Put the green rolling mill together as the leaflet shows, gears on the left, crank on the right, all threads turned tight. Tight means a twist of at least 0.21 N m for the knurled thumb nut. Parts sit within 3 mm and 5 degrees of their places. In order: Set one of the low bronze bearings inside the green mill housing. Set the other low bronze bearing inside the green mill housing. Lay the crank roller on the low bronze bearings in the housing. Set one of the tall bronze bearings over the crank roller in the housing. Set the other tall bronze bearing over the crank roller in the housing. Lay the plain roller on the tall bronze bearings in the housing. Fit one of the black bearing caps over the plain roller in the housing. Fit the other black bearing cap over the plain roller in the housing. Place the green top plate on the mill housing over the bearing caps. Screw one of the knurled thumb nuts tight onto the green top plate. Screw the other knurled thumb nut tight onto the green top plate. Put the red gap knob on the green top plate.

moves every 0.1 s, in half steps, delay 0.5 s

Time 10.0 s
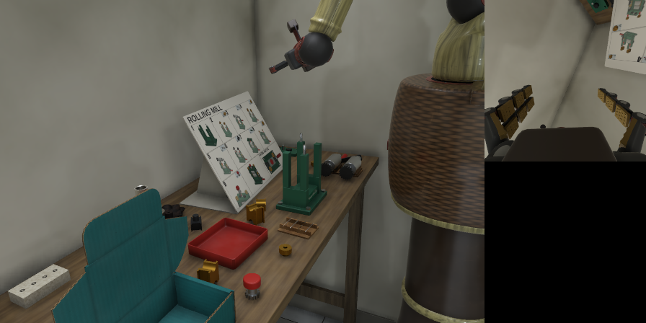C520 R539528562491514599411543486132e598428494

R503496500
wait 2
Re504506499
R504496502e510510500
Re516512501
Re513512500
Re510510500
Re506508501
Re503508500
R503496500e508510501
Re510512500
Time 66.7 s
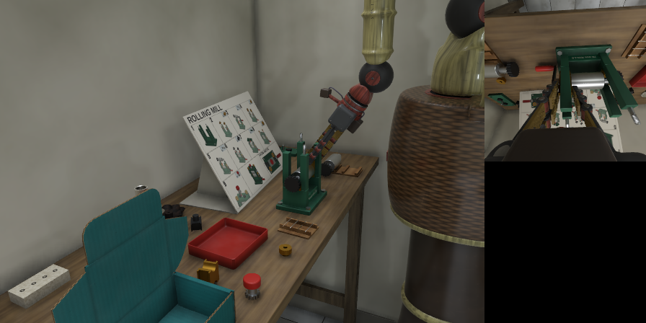C520 R548594514450582527452500412036e593433495

R503406500
R503402500
R501410502
R496428498499498498513
R485444484497494492500
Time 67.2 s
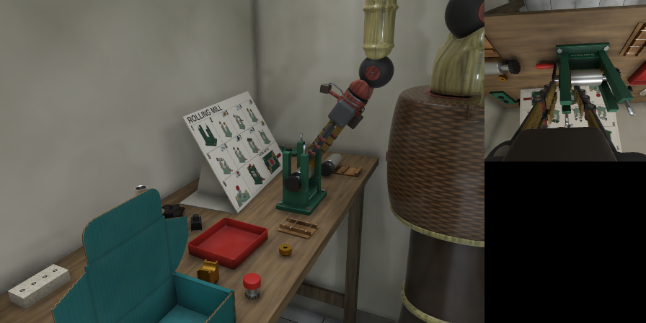C520 R548586513450582527452500412039e598426495

R472460463496488488500
R456476438494480485500
R446488421494472485500
R440494413495466486500
R440500410497460490500
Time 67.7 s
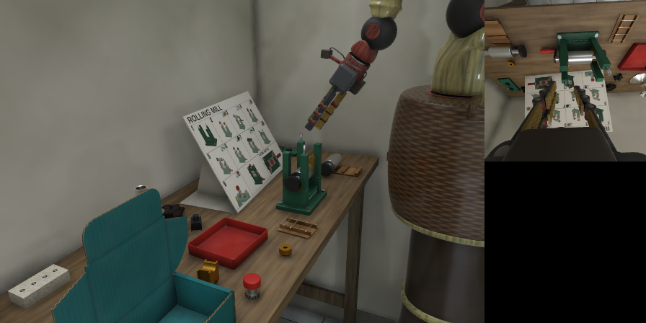C520 R548565512451584525454500411039e614409495

R440504410501458494500
R440506410504456499500
R440508410507454502500
R438512411510452503500
R440514413512452503500
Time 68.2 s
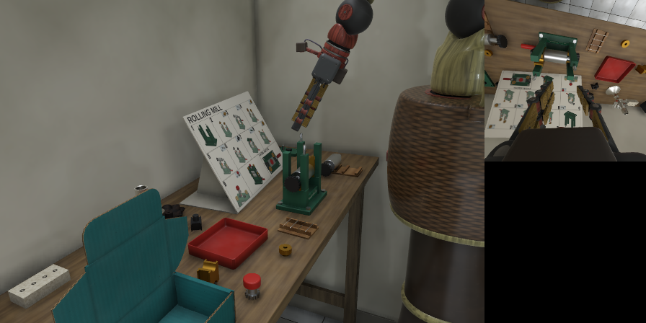C520 R533563492458590511478501402052e602405490

R438518411514452505500
R438520411515450506500
R440522413515450506500
R441524414514452505500
R441528414511452504500
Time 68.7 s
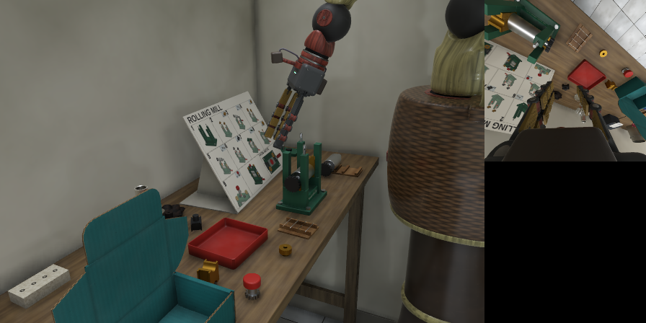C520 R516567468456590501519510402052e589410480

R442534416507452502500
R448534424501456502500
R464524445497468500500
R479516466494480499500
R486512475494484499500
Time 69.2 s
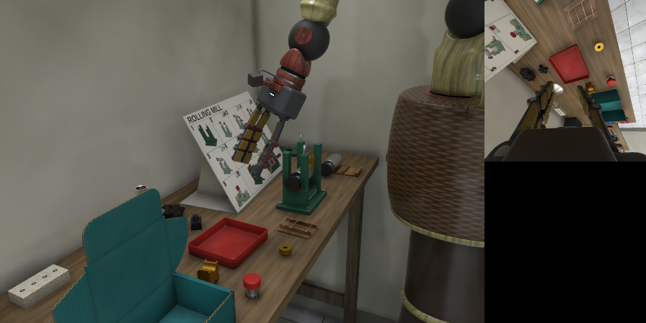C520 R500574445454589493558524422052e575420468

R488512477494484499500
R485514476494486499500
R482520473493484498500
R477536462488476494500
R471548454478470491500
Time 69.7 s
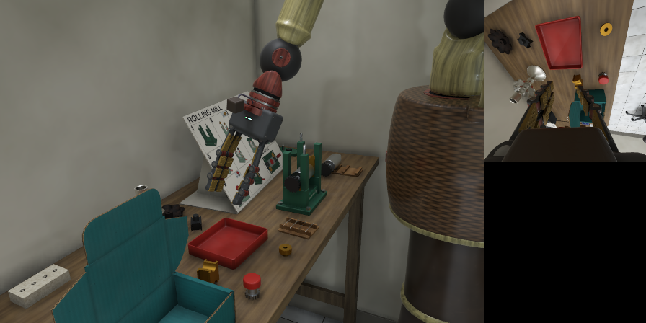C520 R490582431459589481577523440052e575435468

R475558456473470490500e448606511
R479562466470472490500
R489560478474478492500
R498546491482488496500
R504526499490496497500
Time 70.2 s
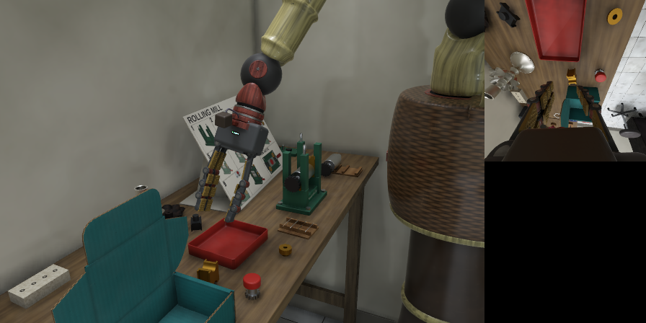C520 R484591422468588466588514454052e575455471

R506508501
R504500502498500501500
hold
hold
hold
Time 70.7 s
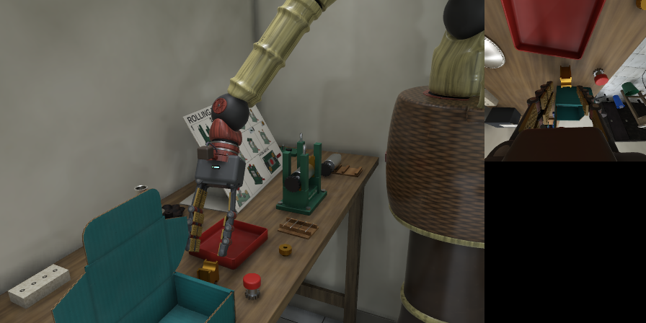C520 R480605416482582446595500468052e566474474

hold
R500510497
R501524494
R502530496
R503526498
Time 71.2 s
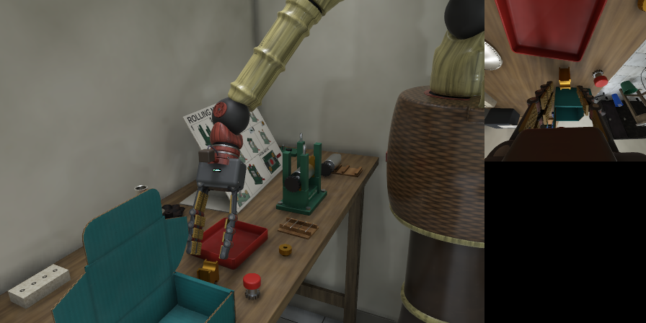C520 R480605417482582445595500468052e565475474

R503520500
R504514502
hold
R503498500
hold
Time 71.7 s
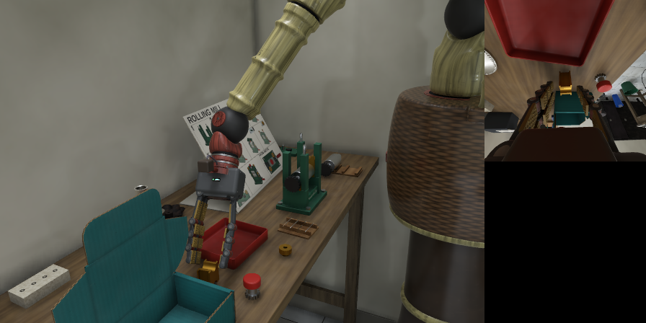C520 R480612415482582445595500468052e563479473

R504496499501498502462
hold
R503496500500500500500
hold
hold
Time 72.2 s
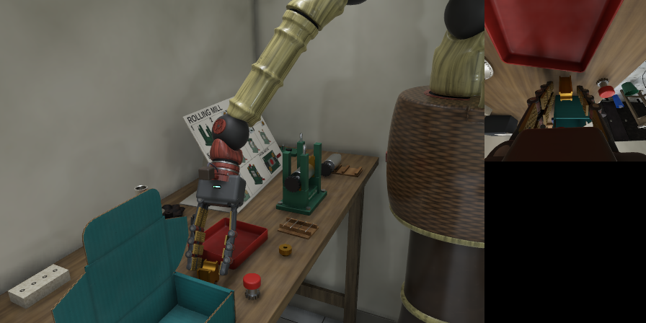C520 R480614416482582445595500468052e563481473

hold
hold
hold
hold
hold
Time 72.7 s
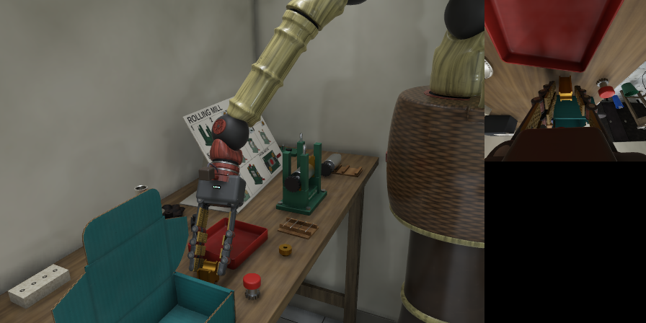C520 R480614415482582446595500469033e563481473

hold
hold
hold
R503494500
hold
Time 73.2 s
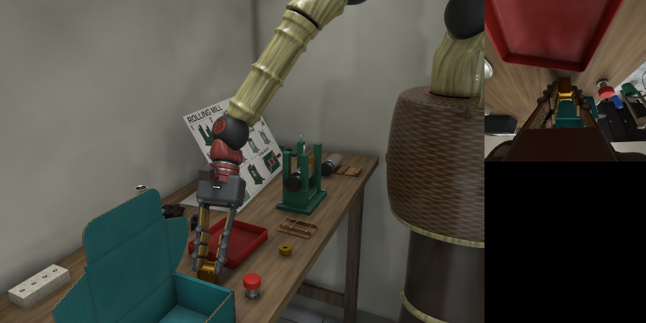C520 R480614415482582446595500469027e563481473

hold
R503466500504504502500
R502438503510508507500
R506418508524518515500
R513418518534528522500
R514426519531530522500
R514444519520524517500
R510458520514522512500
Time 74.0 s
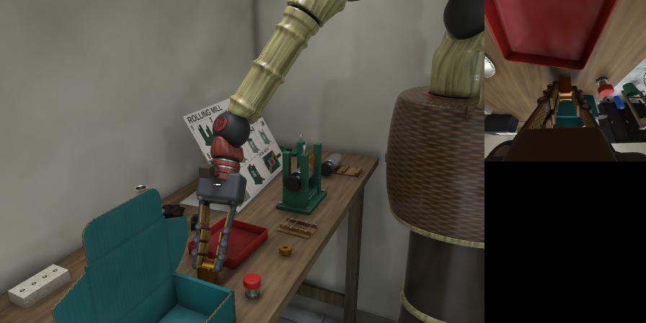C520 R480609416478583449594503466027e566475472

R508456521514522512500
R521446532512528513500
R540434550510540517500
R553426568503548518500
R559426576495550514500
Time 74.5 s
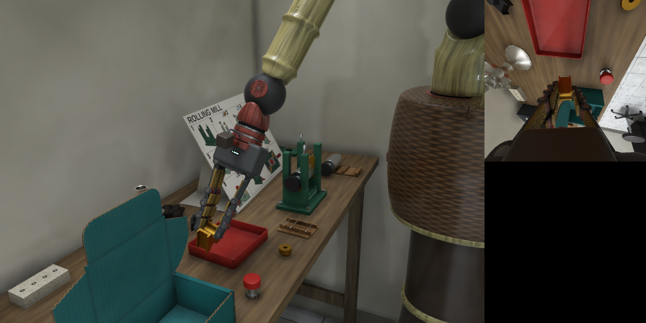C520 R483593420456586476581527448027e572451464

R559436578486550505500
R556444578478550501500
R556448578474552499500
R561452582474552499500
R564456582474550499500
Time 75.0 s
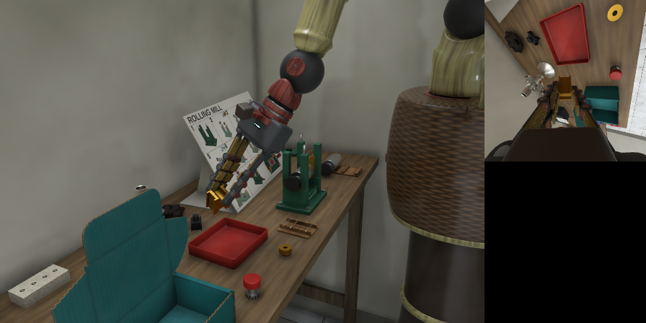C520 R492577433441580498554538425027e579430460

R567462582475550496500
R567464582478550497500
R566468585480548497500
R565474586485546496500
R568480587489544498500
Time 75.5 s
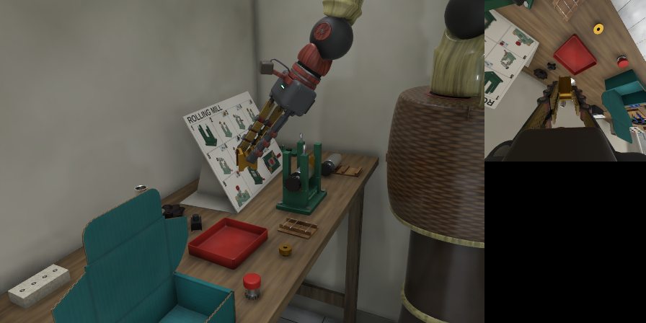C520 R507565454442581507514518403027e594417472

R565486584496540501500
R562494579501536504500
R552506566504528505500
R539522548504520505500
R523532530504512505500
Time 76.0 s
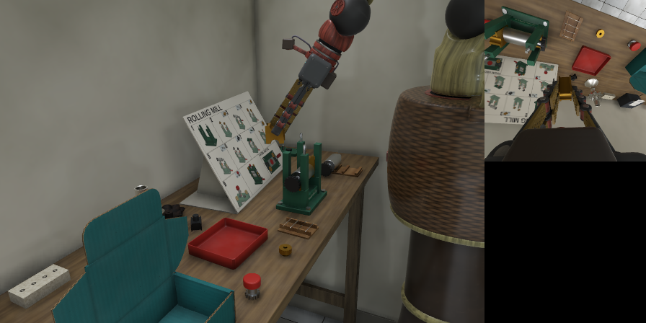C520 R524558476449585515473501404027e608409483

R510534513502506503500
R505526504
hold
R506498501
hold
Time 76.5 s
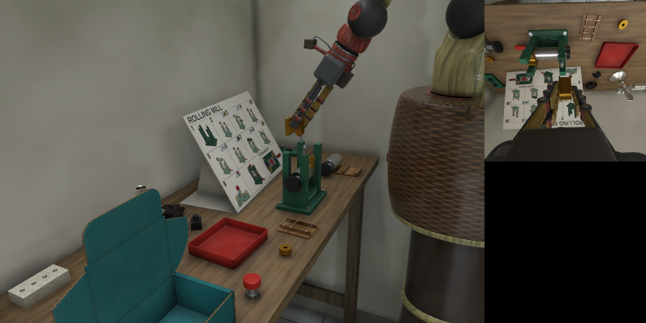C520 R535562490450582527453500412027e614412486

hold
R503506500
R503518500
R503524500
R503522500498498501500
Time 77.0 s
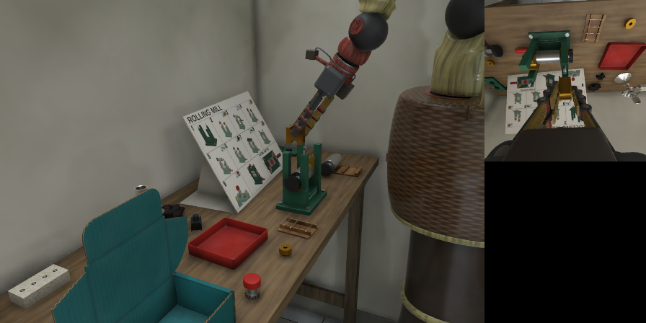C520 R535566491450582528452500412027e612415485

R506516501
R506514501
R503516500
R503522500
R506536501
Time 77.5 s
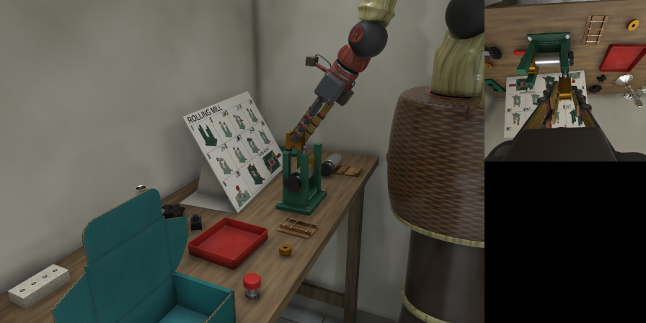C520 R535571491450582527452500412027e609419485

R506546501
R504548502
R504546502
R504538502
R506532501
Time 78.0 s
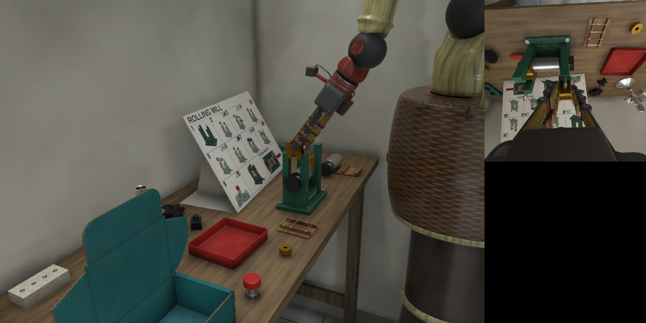C520 R535578491450582527452500412027e606424484

R506522501
R506514501
R504506502
hold
hold
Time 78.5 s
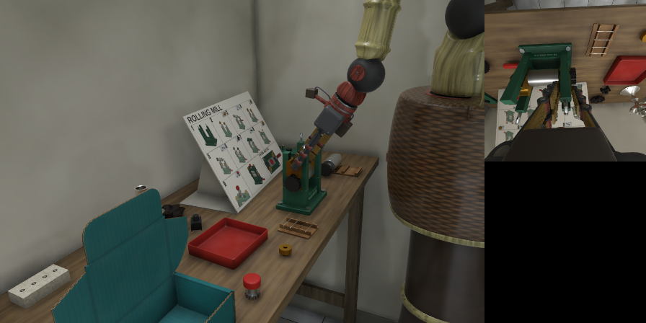C520 R535591491450582527452499412027e601435482

R503500500499500498512
hold
hold
R504500502500500500500
hold
hold
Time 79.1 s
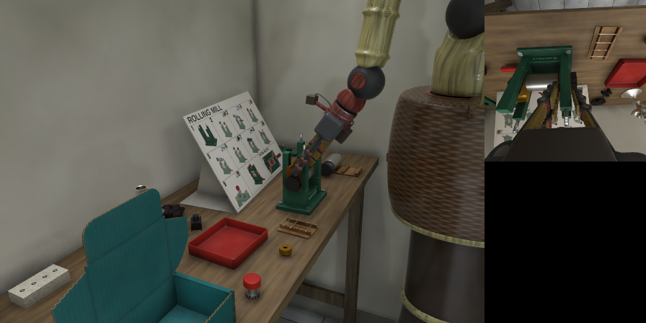C520 R535593491450582527452500412027e600437482

R503480500
R503448500
R502418499
R503400500
R501398502500500500519
